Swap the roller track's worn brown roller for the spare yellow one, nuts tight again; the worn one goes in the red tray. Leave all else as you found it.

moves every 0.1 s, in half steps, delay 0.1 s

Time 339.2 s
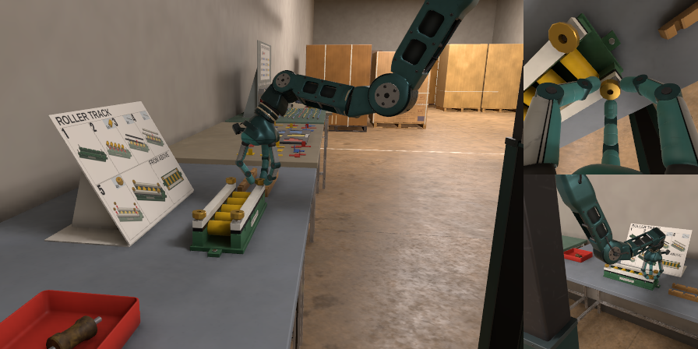C513 R499564517500600501593500536031t500475652i520512652m480512652e572509486

R500500500498390500500t500499500i502501500
R500500500500390500500t500499500m498501500
R500500500500390500500
R500500500500390500500t500499500i501501500
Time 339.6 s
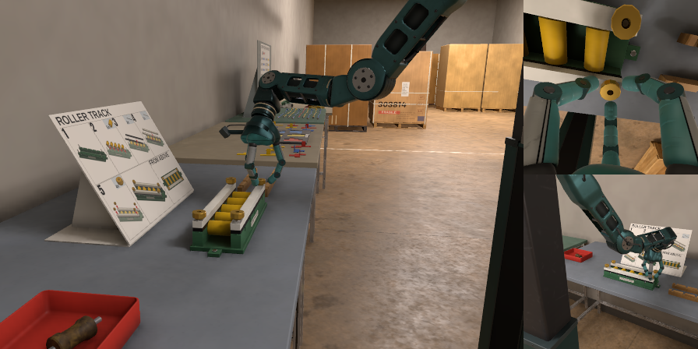C513 R499564517500600501537499593036t500474652i522513652m477513652e562502495

R500500500500390500500
R500498498502390500500
R500498498504390500500
R498498498504390500500
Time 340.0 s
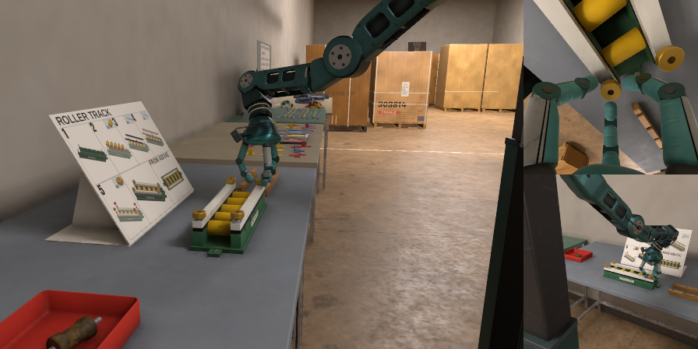C513 R499565517498600501458498591037t500473652i523513652m477513652e549489500

R498498498502390500500
R500498500502390500500
R500500500502390498500
R500502498504390496500
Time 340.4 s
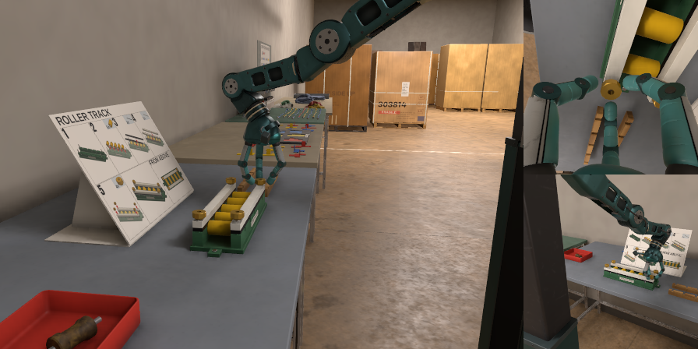C513 R499564517497600501405497532037t500473652i523513652m477513652e540481497

R498500498502390498500
R498500498502390498500
R500500498502390496500
R500502498502390498500
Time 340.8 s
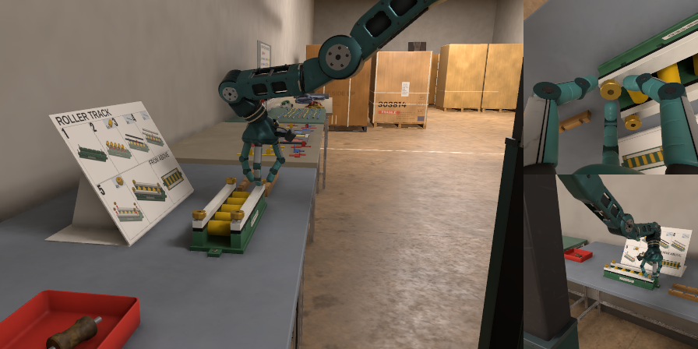C513 R499564517499600500412499452037t500473652i523513652m477513652e544490488

R500502500500390498500
R502500500500390500500
R502500500500390500500
R502502498500390500500
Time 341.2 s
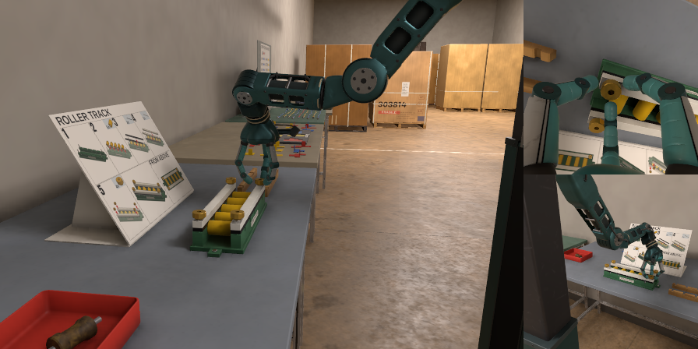C513 R499564517500600499475499403037t500473652i523513652m477513652e556502481

R502500498500392502500
R502500500500390502500
R502500502500390502500
R500500502500404502500
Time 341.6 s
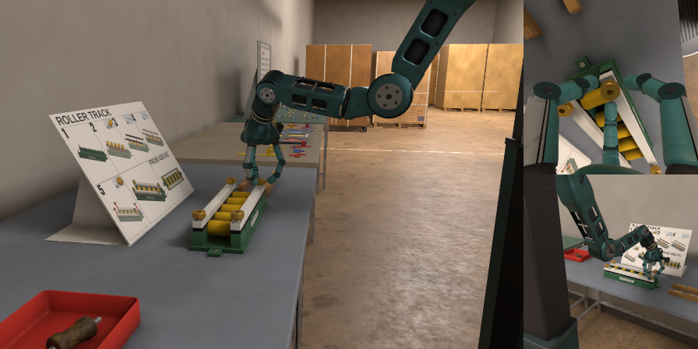C513 R499564517501600500554499416037t500473652i523513652m477513652e569509479

R500500500500446502500
R500500500500482502500
hold
hold
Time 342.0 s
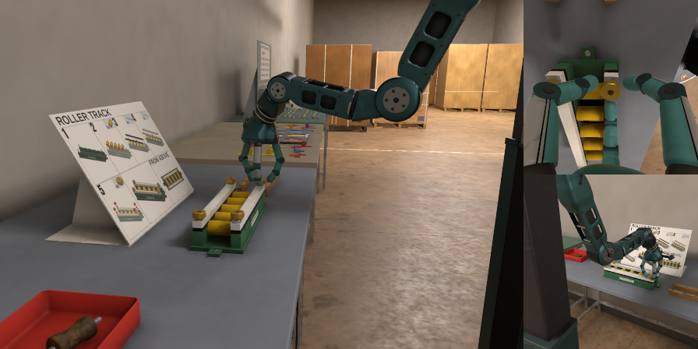C513 R499564517500600500579500439037t500473652i523513652m477513652e573511479

hold
hold
R502504500
hold
hold
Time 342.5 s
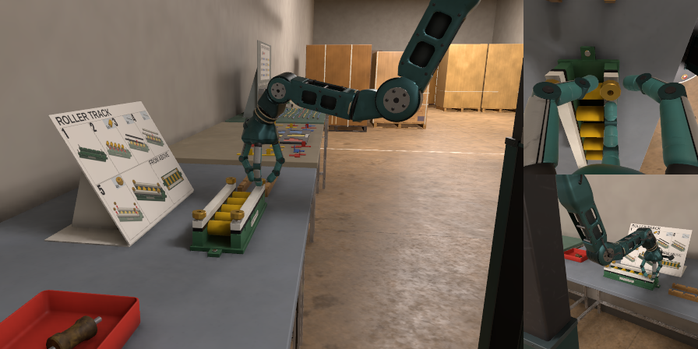C513 R499565517500600500579500439037t500473652i523513652m477513652e574511479

hold
Rt500503500i498499500m503498500
Rt500504500i497498500m504498500
Rm504498500
Rt500504501i497498501m504498500
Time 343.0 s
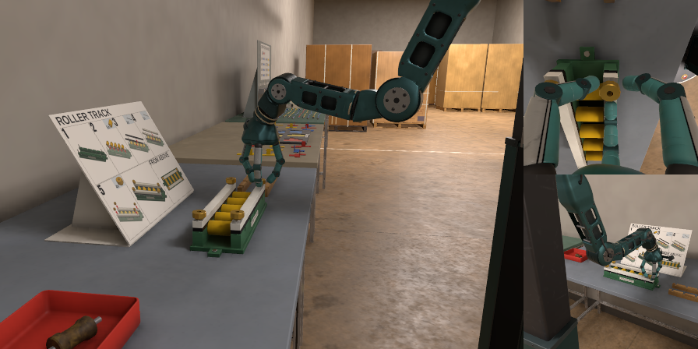C513 R500565517500600500579500439033t500475652i522513652m479512652e574511479

Rt500504501i497498501m503498500
Rt500503500i496498500
Rt500503498i496498498m504497498
Rt500507496i492495495m510494495
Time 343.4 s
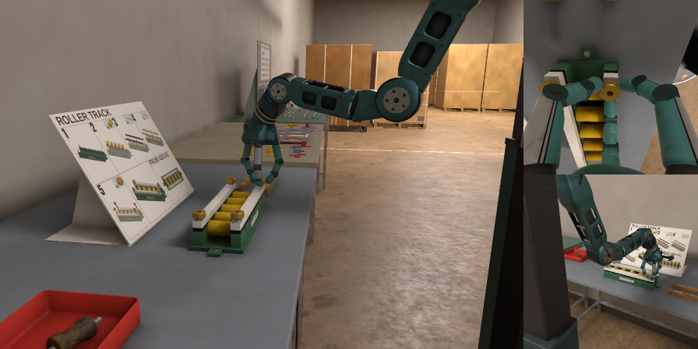C513 R499565517500600500579500439025t500479653i518511653m482510653e574511479

R500502500500514500500t500509495i489494494m512493493
R500500498500552500500t500511495i488493494m514492493
R500498498500588498500t500515493i483490490m519489489
R500500500500608498500t500517492i481489489m521488488
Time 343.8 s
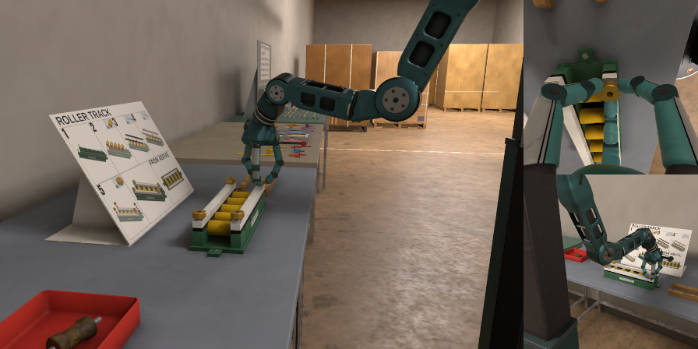C513 R500565517500600500568500426022t500480652i516509651m484509651e573511479

R500498500500614500500m521488487
R500498500502614500500
R500498500502612498500t500515493i483490490m520488488
R500498500500612500500
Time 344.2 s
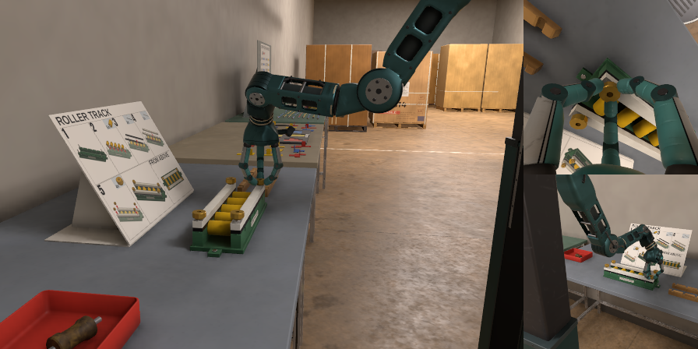C513 R499565517500600500493500400020t500481651i516509651m484509651e562506479

R500498500500614500500
R500498500500612502500t500514493i484491491m519489489
R500498502500612502500
R502498502498612502500
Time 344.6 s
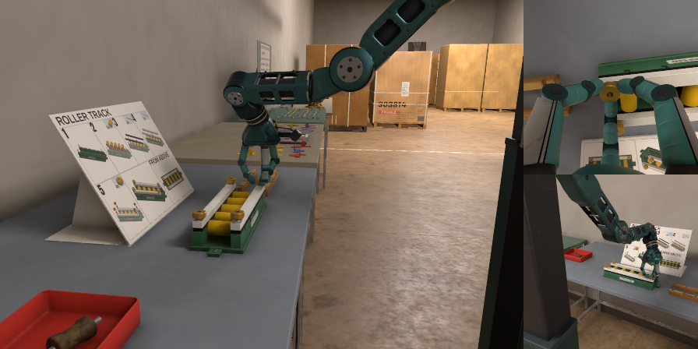C513 R499565516499600501421499438021t500481651i516509651m484509651e548495485

R502498502498614504500
R502498502498614504500
R502498502498614504500
R502498502496614502500
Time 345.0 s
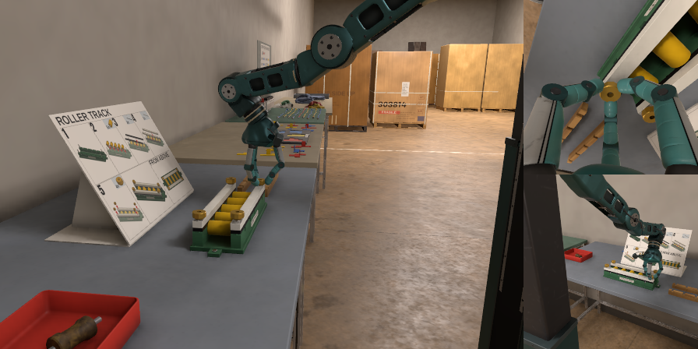C513 R499565517497600502401497516021t500481651i516509651m484509651e540483494

R502498502496614502500
R502498500496614500500
R502498500496604500500
R502498498496562502500
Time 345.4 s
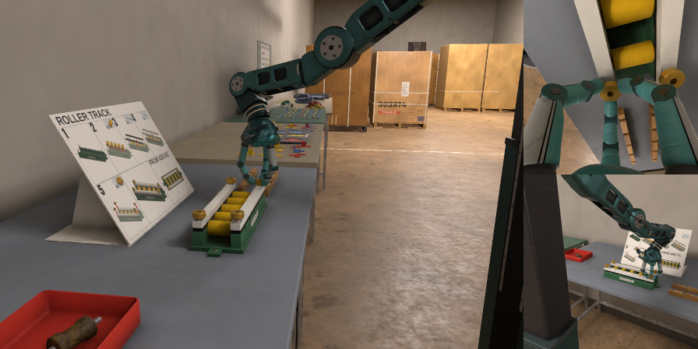C513 R499565517499600502446498584021t500481651i516509651m484509651e545485499

hold
Rt500514494m516490490
R500498496500502502500
Rt500510496i489493494m512493494
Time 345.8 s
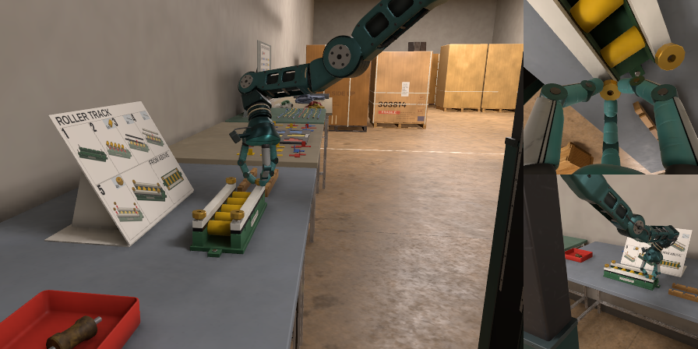C513 R499565517499600501471499596020t500480652i516509651m485509651e549489500

R502498496500498502500t500503499i497498499m504498499
R500498496500492502500t500499500i501500500m499500500
R500500496502484502500m499501500
R498500498502470502500t500498499i500500499m499501499
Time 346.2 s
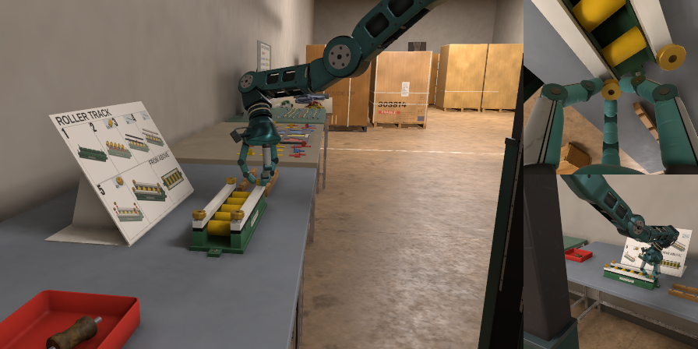C513 R500565517499600500468500595023t500480652i518511652m484509652e549489500

R498502498502440502500t500497499i500500499m499501499
R498502498504414502500t500493500i504502499m494504500
R498500500504404500500t500493501i507504500m492505501
R498498500502402500500t500494501
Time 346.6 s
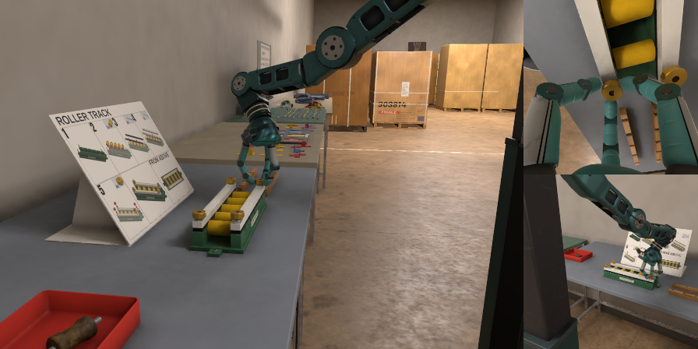C513 R500565517498600501433498574029t500476651i520512652m481511651e543484499

R498498500502402500500i504502501
R500500498502404498500
R500500498502404496500m499501500
R500500498502402496500
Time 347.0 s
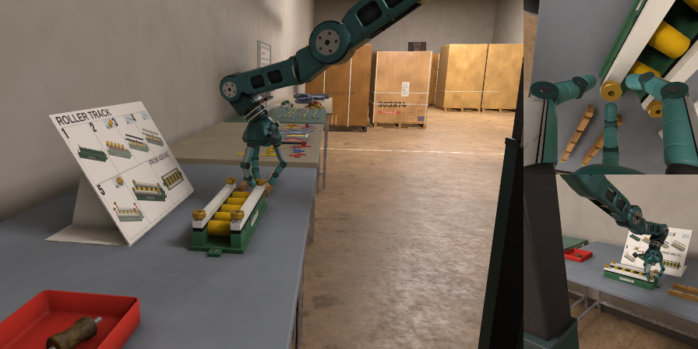C513 R499565517497600500401497511043t500470652i526515652m475515652e540483494

R500500498502402498500
R500498500502414498500
R500488500502448498500
R500478496500478500500
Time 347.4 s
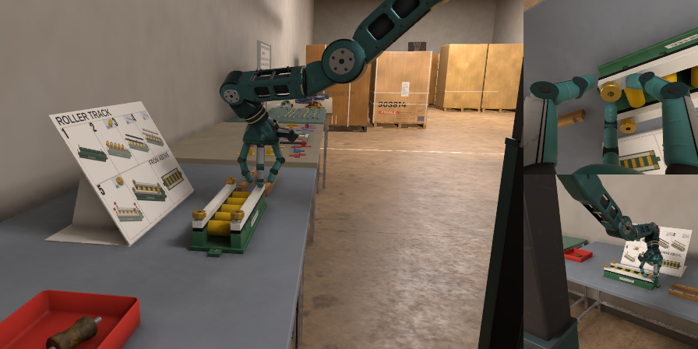C513 R499565517499600500417499445044t500470652i527515652m474515652e546493486

R499476484500480500500
R495478468500464500500
R490486444500442500500
R489494423500424500500
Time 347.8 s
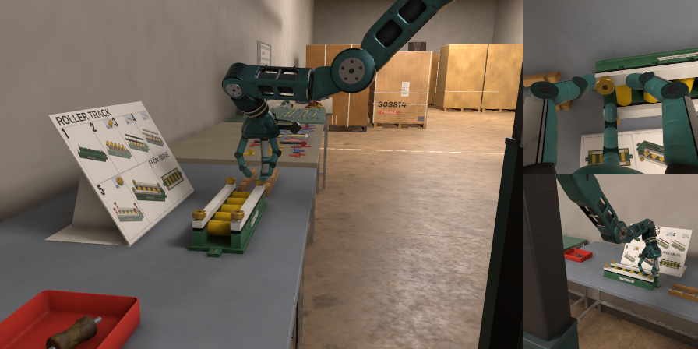C513 R499560513499600500431500428044t500470652i527515652m474515652e550498482

R488500409502412500500
R486502403500406500500
R486500401500404500500
R486500403500404500500
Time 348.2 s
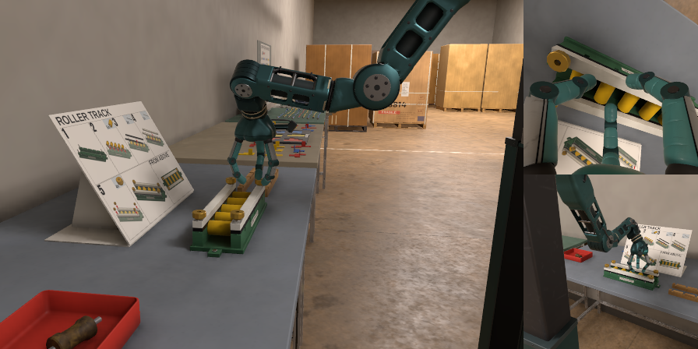C513 R496559495500600500487500401044t500470652i527515652m474515652e559506471

R486502403500402500500
R486502403498402500500
R486500401498404500500
R486500403498406500500
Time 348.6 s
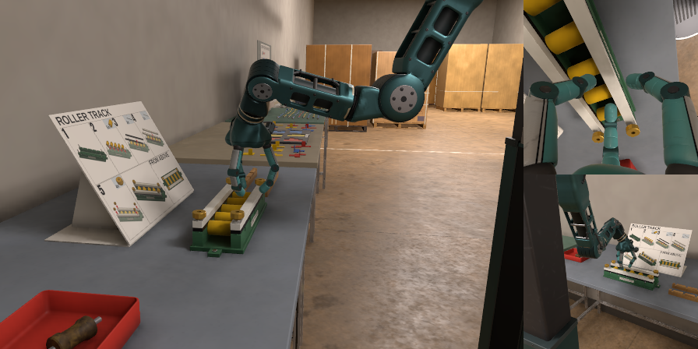C513 R493559474500600500556500417044t500470652i527515652m474515652e568510464

R488500409498408500500
R488502417498416500500
R489508431498430500500
R492516450498446500500
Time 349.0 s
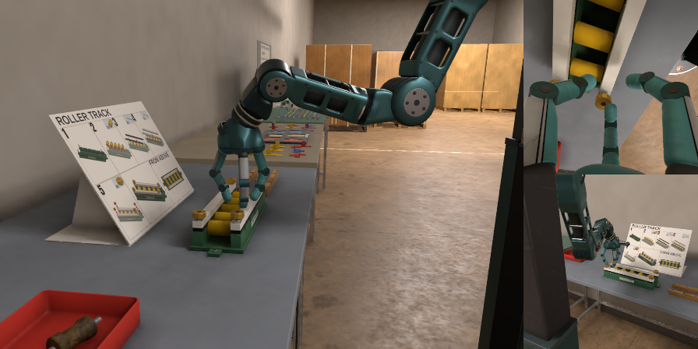C513 R490559454500600501596500471044t500470652i527515652m474515652e571511460

R495524476498470502500
R498524492
R502516500498500500500
hold
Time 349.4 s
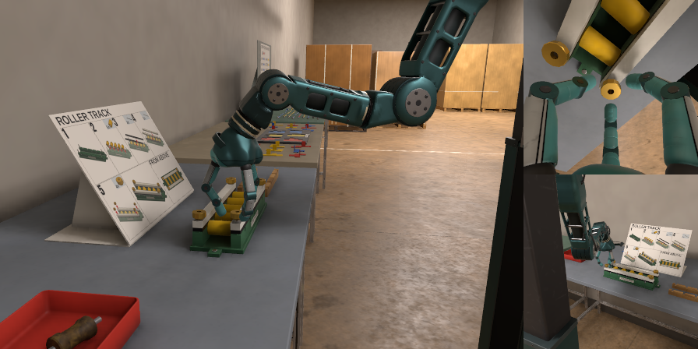C513 R489563447500600501600500496044t500470652i527515652m474515652e571511460

hold
hold
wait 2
R498500500
hold
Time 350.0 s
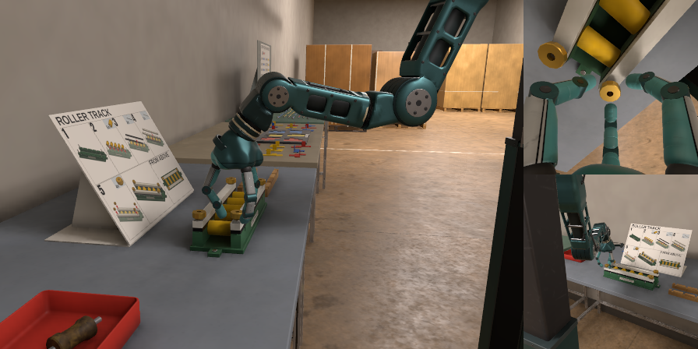C513 R489564447500600500600500496044t500470652i527515652m474515652e571511460

R498498500
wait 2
Rt500503500i497498500m502499500
Rt500508500i492496500m507496500
Rt500501500i498499500m501499500
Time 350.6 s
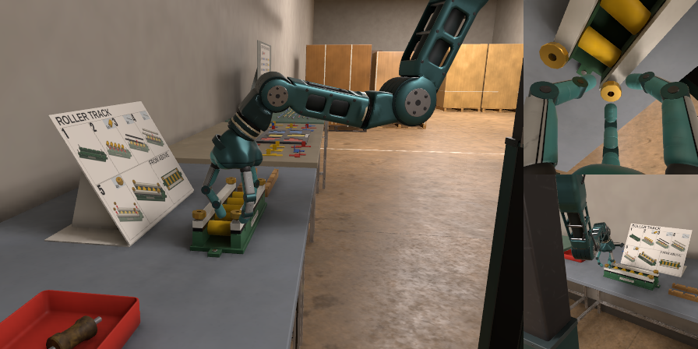C513 R489564447500600500600500496043t500471652i526515652m474515652e571511460

Rt500505498i493496497m507496497
Rt500502500i498499500m502499500
Rt500503501i497498501m503498501
Rt500502501i498499501
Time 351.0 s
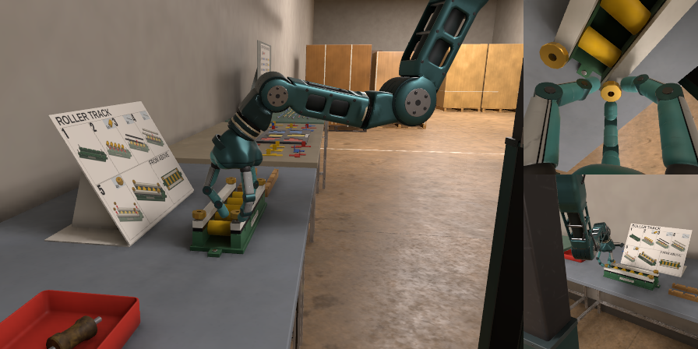C513 R489564447500600500600500496029t500477651i520511651m480511651e571511460

Rt500504500i497498500m503498500
Rt500506498i493496497m507496497
Rt500511495i486492493m514492493
R500500500500510500500t500515493i481489489m519489489
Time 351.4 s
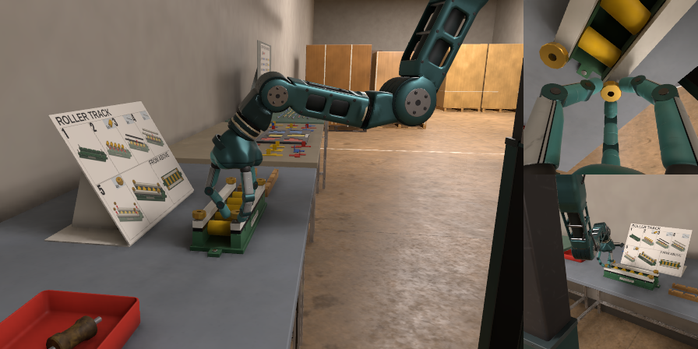C513 R489564447500600500600500496024t500480652i518510652m482510652e571511460

R500500500500548500500t500513494i482490490m517490490
R500500500500586500500
R500500500500606500500m516491491
R500498500500612500500i484491491
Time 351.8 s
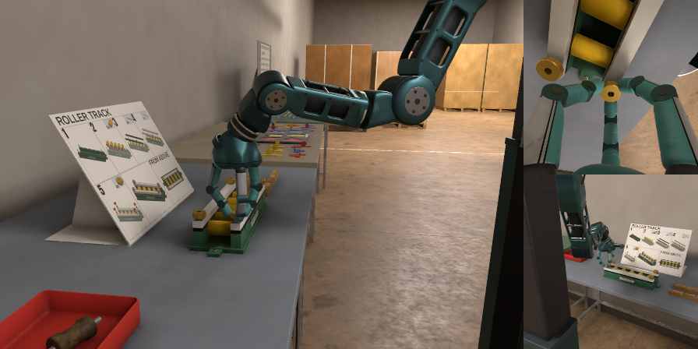C513 R489564447500600500593500463021t500481651i516509652m483510651e569510457

R500498500500614500500t500512494
R500500500500612500500
R500500500500612500500
R500498500500614500500
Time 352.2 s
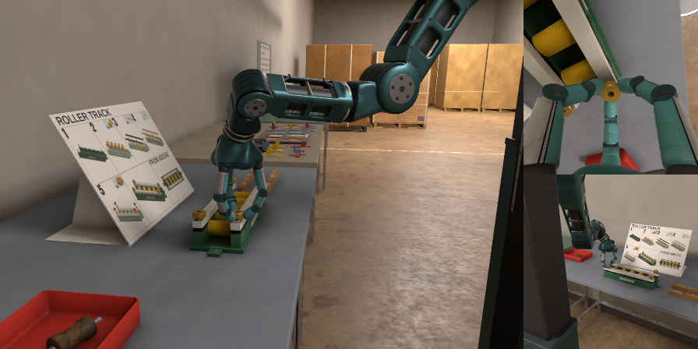C513 R489564447500600499536500407021t500481651i516509652m483510651e558503452

R500498500500614500500i483490490
R500498500498612500500
R500498500498612502500
R500498500498612502500
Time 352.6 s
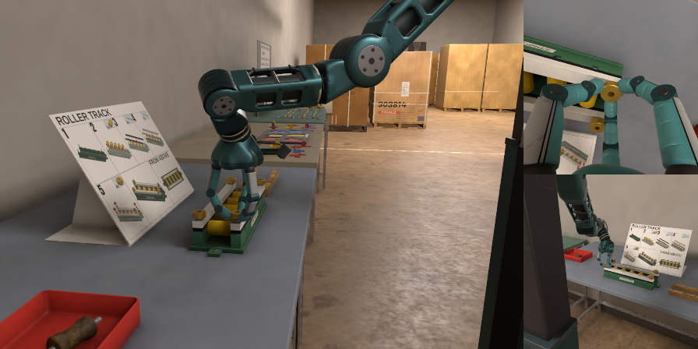C513 R489564448499600500454499411021t500481651i516509651m483510651e543491449

R500498500496612502500t500513494m517490490
R500498500496612502500
R498498500496612500500
R498498500496614500500
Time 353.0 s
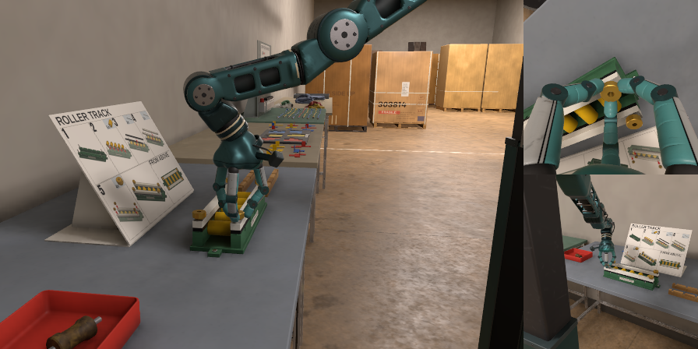C513 R489564448497600500403497474021t500481651i516509651m483510651e534481454

R498498500496612498500
R498500500496612498500
R498500500498612498500
R498498500498612498500
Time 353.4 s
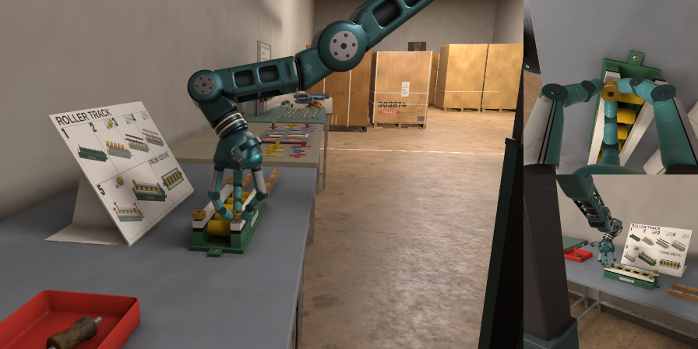C513 R489564448498600500416498555021t500481651i516509651m483510651e538488462

R498500500498614498500
R498500500500614500500
R500498500500612502500
R500498500500612502500
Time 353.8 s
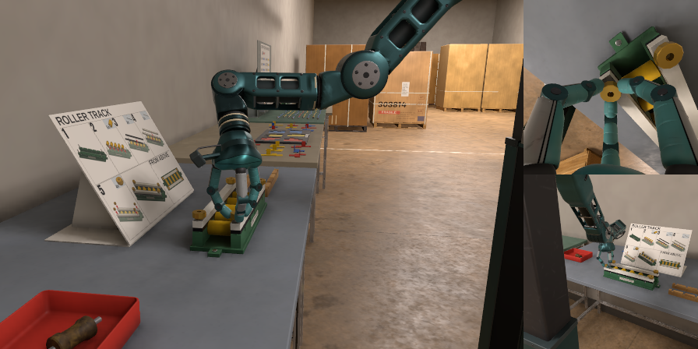C513 R489564448501600501485499599021t500481651i516509651m483510651e551500466

R500500500500612500500
R500500500500612500500
R500500502500610502500
R500498500500604502500
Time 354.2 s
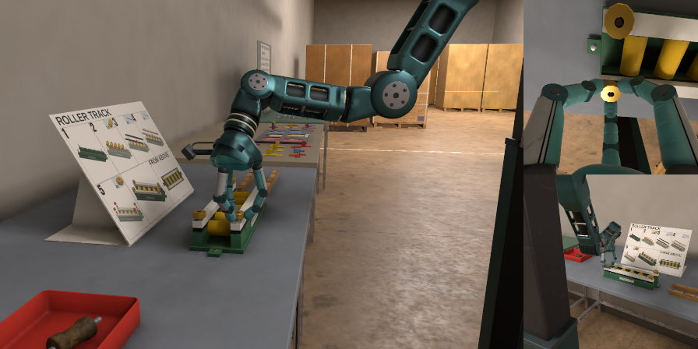C513 R489565447501600500563499578021t500481651i516509651m483510651e565509464

R498498500500568502500
R498498500500526502500
hold
hold
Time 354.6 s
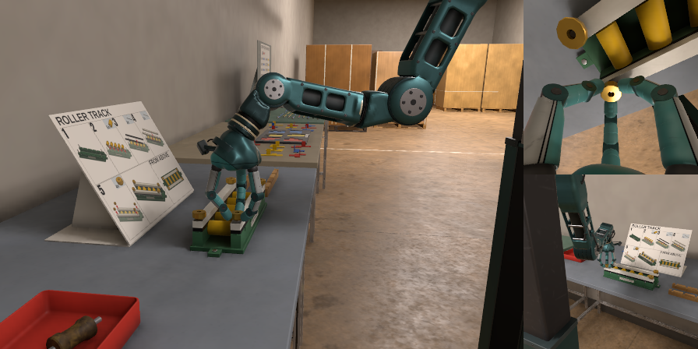C513 R489565447500600500593500538021t500482651i516509651m483510651e571511462

R500498500500496500500t500510496i486492493m513492493
R500498502500490500500t500504499i495497498m505497498
R500498502500482500500t500499500i501500500m499500500
R500500500500470498500
